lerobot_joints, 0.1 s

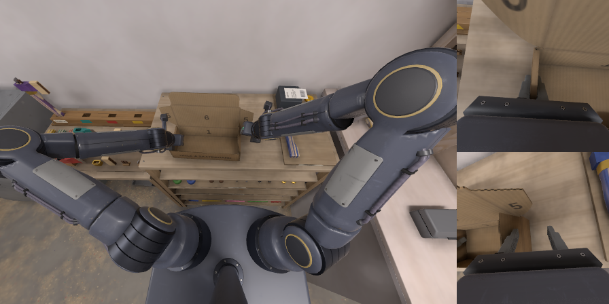R joints -22 29 -6 123 -89 14 104, 474 -85 110, 52 15 -84, -6 -97 -22, 60. L joints 54 51 52 122 57 -43 -102, 493 256 22, 55 -2 -83, -4 -100 -1, 9. Torso joints 576. Base. Head 1 60. Camera 38 2 694, 50 1 -86, 2 -100 0
{"right_j1.pos": -22.3, "right_j2.pos": 29.4, "right_j3.pos": -5.8, "right_j4.pos": 122.6, "right_j5.pos": -88.7, "right_j6.pos": 14.4, "right_j7.pos": 104.4, "right_grip.pos": 55, "left_j1.pos": 53.9, "left_j2.pos": 51.1, "left_j3.pos": 52.3, "left_j4.pos": 121.9, "left_j5.pos": 57.5, "left_j6.pos": -43.4, "left_j7.pos": -101.9, "left_grip.pos": 8, "t1.pos": 576.4, "forward.pos": 0.0, "left.pos": 0.0, "turn_left.pos": 0.0, "pan.pos": 0.9, "tilt.pos": 59.8}

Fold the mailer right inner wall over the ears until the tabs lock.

{"right_j1.pos": -30.7, "right_j2.pos": 34.7, "right_j3.pos": -5.6, "right_j4.pos": 120.6, "right_j5.pos": -91.3, "right_j6.pos": 26.6, "right_j7.pos": 109.5, "right_grip.pos": 55, "left_j1.pos": 54.4, "left_j2.pos": 52.9, "left_j3.pos": 52.2, "left_j4.pos": 122.5, "left_j5.pos": 52.9, "left_j6.pos": -44.8, "left_j7.pos": -98.7, "left_grip.pos": 0, "t1.pos": 575.6, "forward.pos": 0.0, "left.pos": -0.1, "turn_left.pos": 0.0, "pan.pos": 0.9, "tilt.pos": 59.7}
